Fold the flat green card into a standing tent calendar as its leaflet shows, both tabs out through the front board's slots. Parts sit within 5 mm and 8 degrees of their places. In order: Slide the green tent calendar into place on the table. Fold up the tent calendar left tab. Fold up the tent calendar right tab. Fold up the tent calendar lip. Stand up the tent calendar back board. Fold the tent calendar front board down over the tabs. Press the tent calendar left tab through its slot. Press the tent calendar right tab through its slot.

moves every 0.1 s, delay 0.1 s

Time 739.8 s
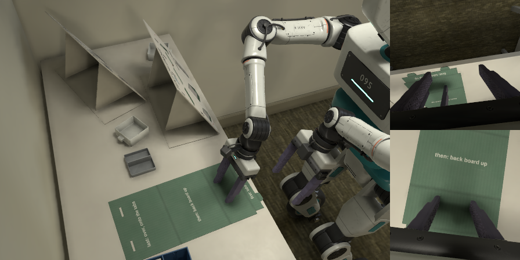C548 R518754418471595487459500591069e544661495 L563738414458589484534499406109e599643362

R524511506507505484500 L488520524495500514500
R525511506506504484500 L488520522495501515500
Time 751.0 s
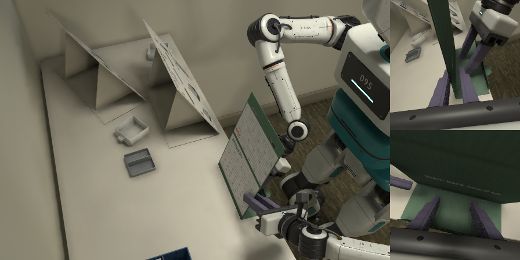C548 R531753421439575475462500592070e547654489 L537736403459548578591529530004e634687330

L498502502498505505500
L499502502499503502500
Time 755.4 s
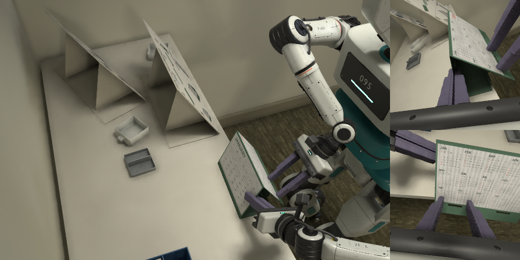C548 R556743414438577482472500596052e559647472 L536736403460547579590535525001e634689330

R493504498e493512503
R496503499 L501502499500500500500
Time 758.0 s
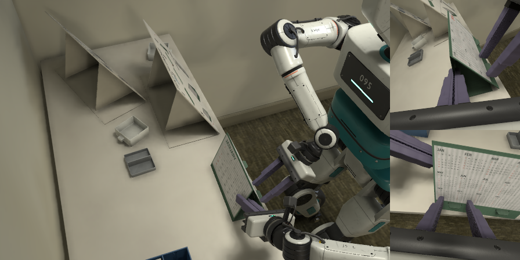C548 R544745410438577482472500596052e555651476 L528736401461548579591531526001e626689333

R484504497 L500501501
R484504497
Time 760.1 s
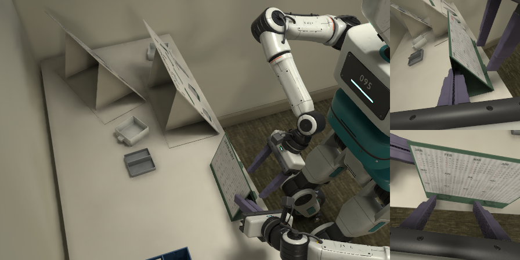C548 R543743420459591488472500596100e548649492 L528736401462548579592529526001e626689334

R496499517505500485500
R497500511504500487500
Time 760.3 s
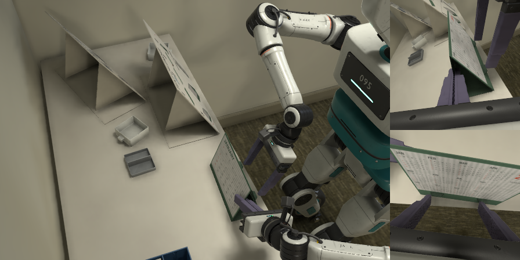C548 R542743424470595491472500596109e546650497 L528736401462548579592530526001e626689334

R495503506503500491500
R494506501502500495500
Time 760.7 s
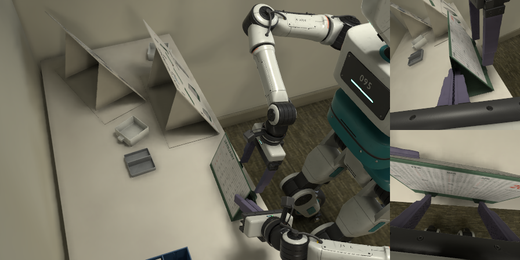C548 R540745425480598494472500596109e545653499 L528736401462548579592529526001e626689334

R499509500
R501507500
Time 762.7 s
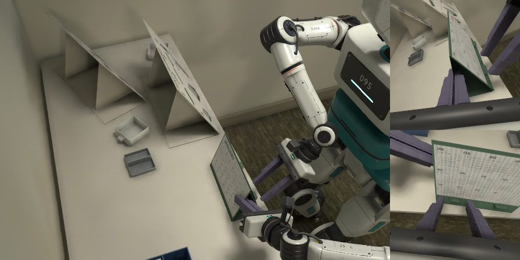C548 R546744410438577482472500596052e556649476 L528736401462548579592529526001e626689334

hold
hold
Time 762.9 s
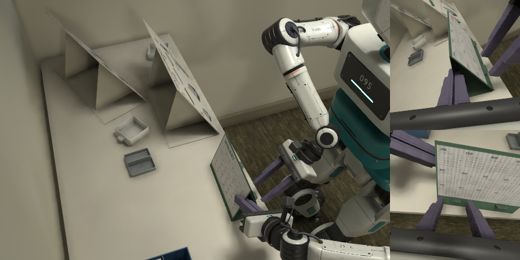C548 R545744410438576482472500596052e556649476 L528736401462548579592529526001e626689334

hold
R503496505501500497511 L499502500500500500514
R507490511502500494530
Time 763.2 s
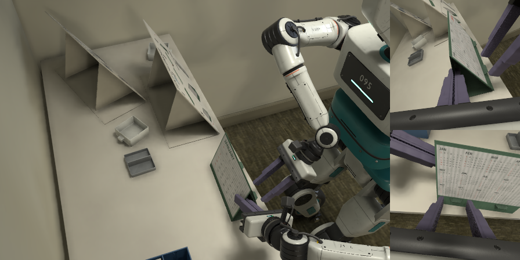C548 R546744411438577482472500596052e556648477 L528736401462548579592529526001e626689334

R509484516502500491500
R511481519503500490540 L500501499
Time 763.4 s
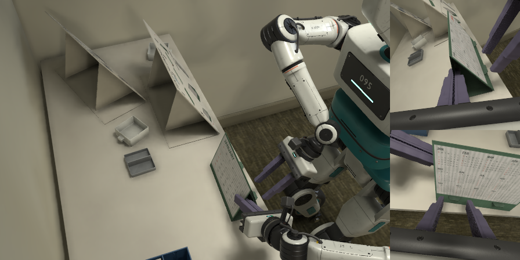C548 R548741414443580483472500596062e554646481 L528736401462548579592529526014e626689334

R513479521504500489530 L502497495
R514479521504500488528 L506494489
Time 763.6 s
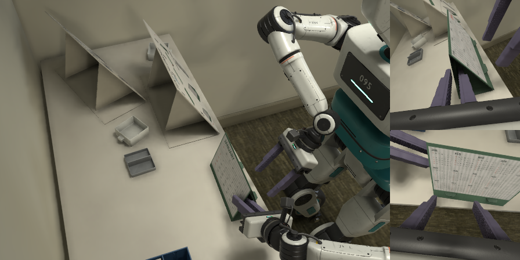C548 R550736418449585485472500596101e552642487 L528736400462548579592529526015e626689333

R513480520503500488500 L510489480
R512482519503500489508 L512483473500500500511
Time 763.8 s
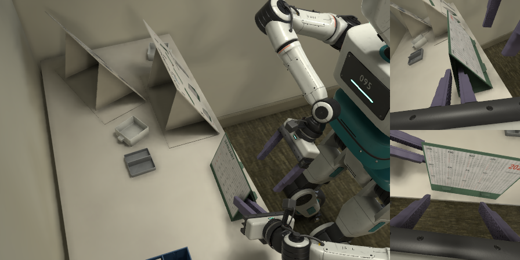C548 R553731422457590487472500596120e551640494 L530735397462548579592529526015e629688332

R509486515503500492500 L513477473e515487492
R506490510502500495500 L512472475500500500540e513485493
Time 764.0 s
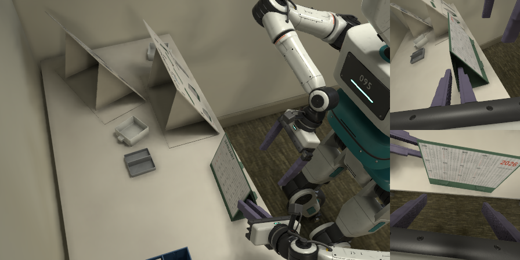C548 R556728426464593489472501596128e550639499 L533731391462548579592529526015e633685330

R503495505501500497500 L511466477500500500540e512485494
L510462479500500500540e510485495
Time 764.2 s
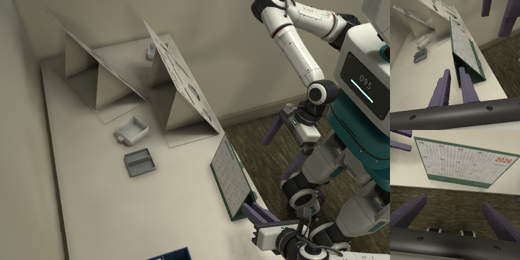C548 R557726428467594490472501596128e550638500 L535724386462548579592530526043e636682329

L508465483500501500540e509485496
L506473487500501500528e504490498
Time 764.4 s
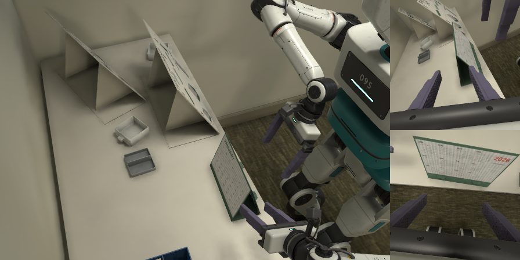C548 R557726428468594490472501596128e550639500 L537715381462548579592530526082e638679328

R500500500 L503484493
hold
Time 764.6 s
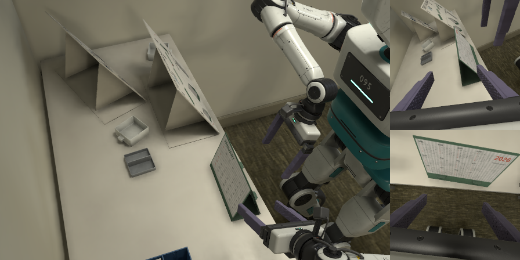C548 R557726428468594490472501596128e550638500 L538710379462548579592530526100e639677328

hold
hold
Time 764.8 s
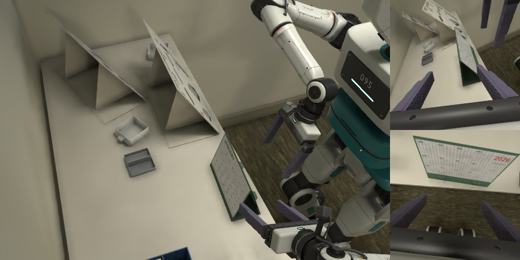C548 R557726428468594490472500596128e550638500 L538710379462548579592530526100e639678328

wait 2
L500500501
hold
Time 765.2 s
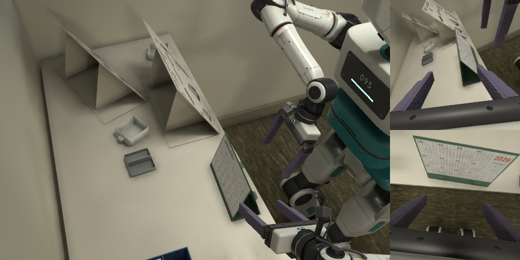C548 R557726428468594490472500596128e550638500 L538710379462548579592530526100e639678328

hold
hold
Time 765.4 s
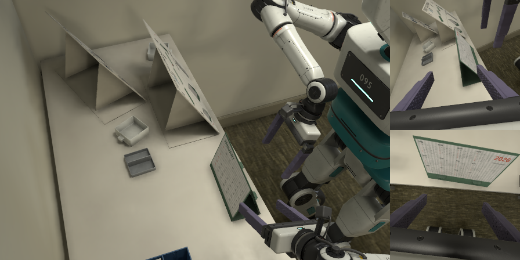C548 R557726428468594490472500596128e550638500 L538710379462548579592530526100e639678328

hold
hold
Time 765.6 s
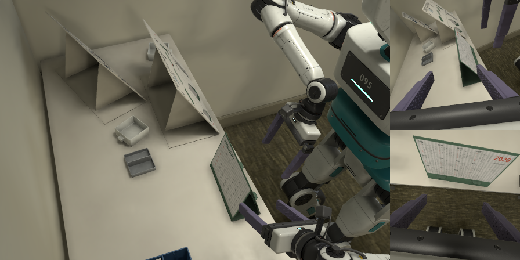C548 R557726428468594490472500596128e550638500 L538710379462548579592530526100e639678328

hold
hold
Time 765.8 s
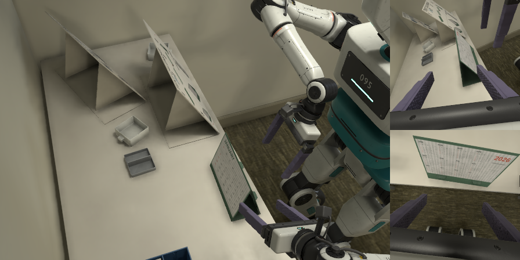C548 R557726428468594490472500596128e550638500 L538710379462548579592530526100e639678328

hold
hold
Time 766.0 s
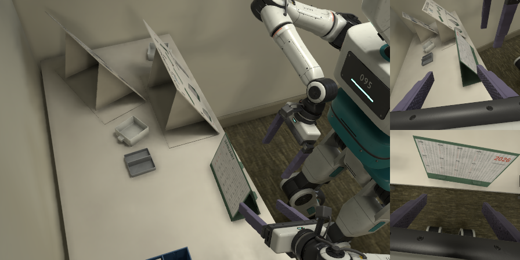C548 R557726428468594490472500596128e550638500 L538710379462548579592530526100e639678328

done
